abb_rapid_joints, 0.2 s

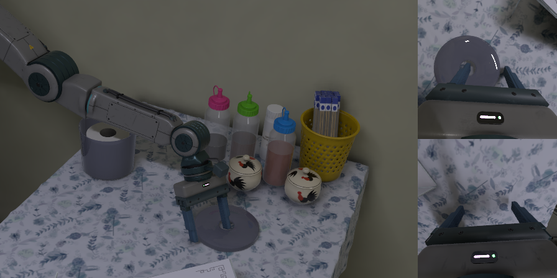R joints 41 22 63 17 -105 -10, 684 -464 38, 0 0 -100, 0 -100 0, 110. L joints 58 -3 28 15 -61 -35, 874 144 17, 40 -27 -88, -55 -84 0, 77. Torso joints 695. Camera 1195 -844 943, -27 79 -55, 92 38 8
T_ROB_R: MoveAbsJ [41.2,22.2,62.7,17.1,-105.3,-10.4], vmax, fine, tool0;
T_ROB_R: g_MoveTo 110.0;
T_ROB_L: MoveAbsJ [58.4,-3.1,27.6,14.7,-61.4,-35.3], vmax, fine, tool0;
T_ROB_L: g_MoveTo 77.0;
Set_torso [695.4];

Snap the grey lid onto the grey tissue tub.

T_ROB_L: MoveAbsJ [58.6,-3.1,27.2,14.7,-61.3,-35.3], vmax, fine, tool0;
T_ROB_L: g_MoveTo 45.0;
